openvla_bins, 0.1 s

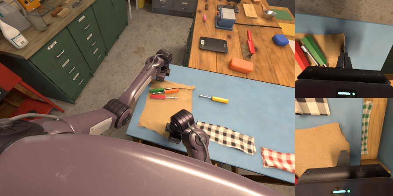R 126 189 613, 0 51 86, -27 83 -49, 0. L 90 -119 789, 4 40 91, 27 -89 38, 2. Base. Camera 1517, 0 -52 -86

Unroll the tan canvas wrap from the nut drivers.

128 128 128 128 128 128 0 129 125 129 131 128 128 17 128 128 128
